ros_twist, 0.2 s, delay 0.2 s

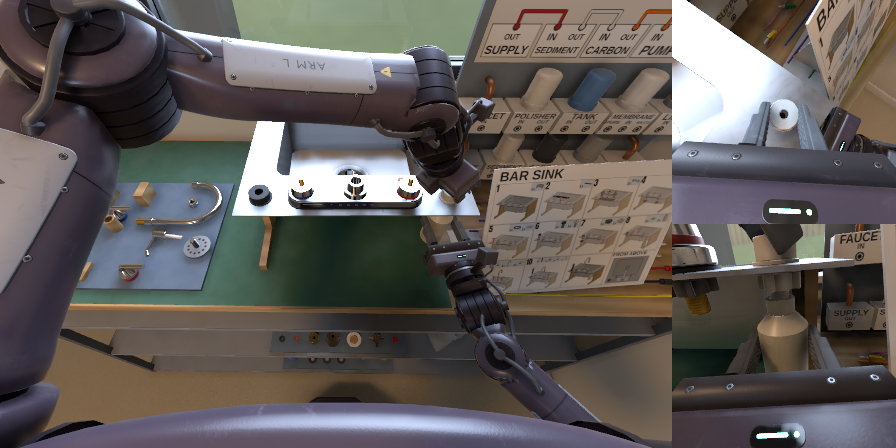R 515 -226 146, 99 14 0, 14 -99 1, 51. L 515 -224 241, 27 -46 -85, -86 -51 0, 30. Base. Head 0 53. Camera 129 -2 647, 60 0 -80, 0 -100 0

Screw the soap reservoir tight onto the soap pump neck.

right_twist: {linear: {x: 0.000, y: 0.000, z: 0.000}, angular: {x: 0.00, y: 0.00, z: 0.00}}
right_gripper: {position: 0.066}
left_twist: {linear: {x: 0.000, y: 0.000, z: 0.000}, angular: {x: 0.00, y: 0.00, z: 0.00}}
left_gripper: {position: 0.000}
cmd_vel: {linear: {x: 0.000, y: 0.000}, angular: {z: 0.00}}
head: {pan: 0.00, tilt: 0.00}
